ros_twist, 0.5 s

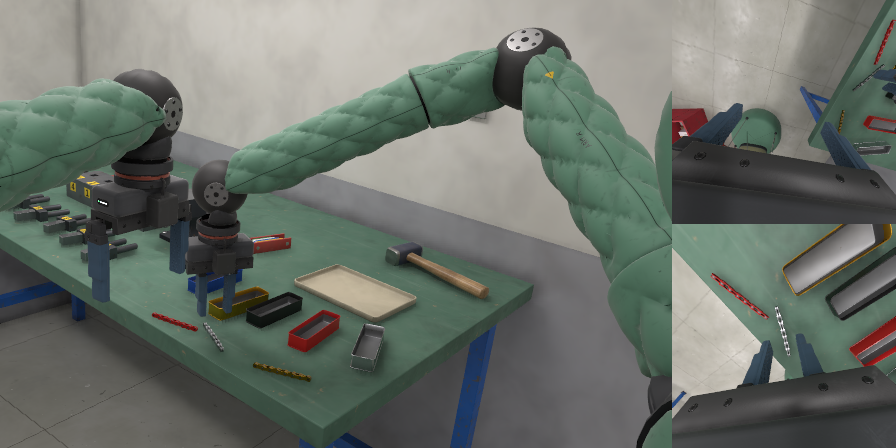R 807 -367 60, 0 0 -100, -49 -87 0, 33. L 727 -138 212, 0 0 -100, 0 -100 0, 110. Camera 171 356 540, 48 -82 -31, -84 -53 11

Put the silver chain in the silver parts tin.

right_twist: {linear: {x: -0.007, y: 0.006, z: -0.069}, angular: {x: 0.00, y: 0.00, z: 0.00}}
right_gripper: {position: 0.033}
left_twist: {linear: {x: 0.000, y: 0.000, z: 0.000}, angular: {x: 0.00, y: 0.00, z: 0.00}}
left_gripper: {position: 0.110}
